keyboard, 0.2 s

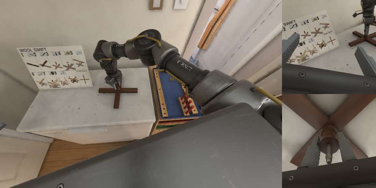R -177 568 439, 0 100 0, 54 0 84, 33. L -570 343 117, 35 8 93, 84 41 -35, 110. Base. Head -19 57. Camera 1487, 0 84 55, 100 0 0

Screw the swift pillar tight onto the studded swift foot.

R> a1 e22 x5
